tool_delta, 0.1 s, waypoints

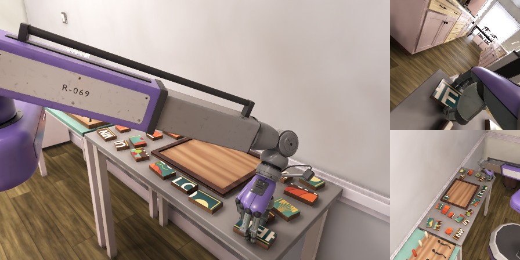R 166 508 546, 0 100 0, -65 0 -76, 46, tips 15 15 122, 24 76 123, 7 77 123, -8 28 67, -17 30 58. Base. Camera 1258, 1 40 92, 100 -2 0

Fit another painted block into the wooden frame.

R500499501500500500485t501512498i499493499m500495499r500500497l500501499
